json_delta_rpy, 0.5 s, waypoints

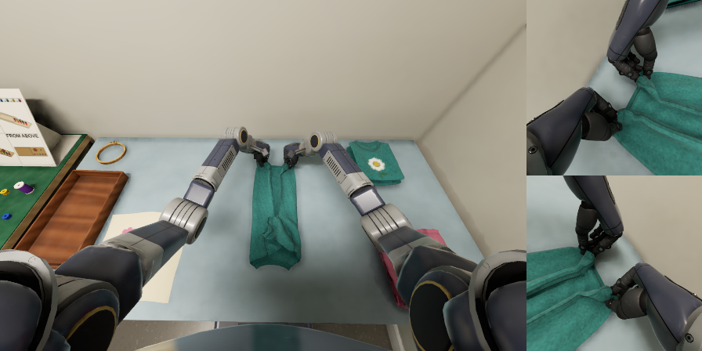R 618 -110 20, -12 5 -99, 86 51 -7, 0, tips 16 39 124, 22 52 126, 5 52 126, -13 47 121, -28 49 109. L 626 3 21, -12 -4 -99, -79 61 7, 0, tips 15 -41 125, 21 -53 126, 3 -52 126, -12 -47 122, -28 -49 109. Base. Head 0 55. Camera 107 -1 678, 57 0 -82, 0 -100 0

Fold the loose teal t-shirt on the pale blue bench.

{"right": {"position": {"x": -18.3, "y": -0.4, "z": 44.7}, "rotation": {"roll": 2.0, "pitch": -3.2, "yaw": 0.5}, "thumb": {"thumb_x": 0.9, "thumb_y": 16.1, "thumb_z": -6.0}, "index": {"index_x": -3.0, "index_y": -13.1, "index_z": -5.0}, "middle": {"middle_x": -1.0, "middle_y": -6.3, "middle_z": -3.1}, "ring": {"ring_x": 0.0, "ring_y": -0.1, "ring_z": -0.1}, "little": {"little_x": 0.1, "little_y": 0.0, "little_z": 0.0}}, "left": {"position": {"x": -18.8, "y": 1.6, "z": 46.1}, "rotation": {"roll": -2.5, "pitch": -3.3, "yaw": 0.5}, "thumb": {"thumb_x": 4.8, "thumb_y": -34.4, "thumb_z": -17.6}, "index": {"index_x": -2.0, "index_y": 21.8, "index_z": -10.0}, "middle": {"middle_x": 1.3, "middle_y": 9.6, "middle_z": -5.4}, "ring": {"ring_x": 0.0, "ring_y": -0.5, "ring_z": -0.1}, "little": {"little_x": 0.1, "little_y": 0.0, "little_z": 0.0}}, "base": {"forward": 0.1, "left": -0.2, "turn_left": 0.0}}
